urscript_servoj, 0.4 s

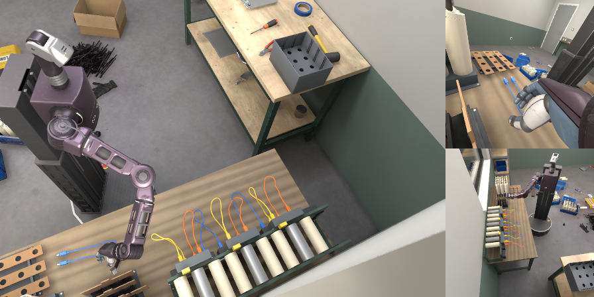R joints 72 16 115 80 58 69 -42, 191 -531 877, -23 -35 -91, -83 56 0, 21, tips 12 22 104, 20 56 105, 5 56 105, -9 34 55, -18 33 50. Torso joints 729. Base. Camera 546 -756 2232, 7 48 -87, 100 -1 8
servoj([1.2577, 0.2792, 2.0084, 1.3911, 1.0068, 1.2051, -0.7321])
rq_move(187)
set_thumb([0.012, 0.022, 0.104])
set_index([0.020, 0.056, 0.105])
set_middle([0.005, 0.056, 0.105])
set_ring([-0.009, 0.034, 0.055])
set_little([-0.018, 0.033, 0.050])
set_torso([0.729])
set_base([0.000, 0.000, 0.0000])

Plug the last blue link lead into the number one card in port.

servoj([1.2660, 0.2730, 1.9983, 1.4076, 1.0081, 1.2083, -0.7434])
set_torso([0.714])
set_base([0.000, 0.000, -0.0004])
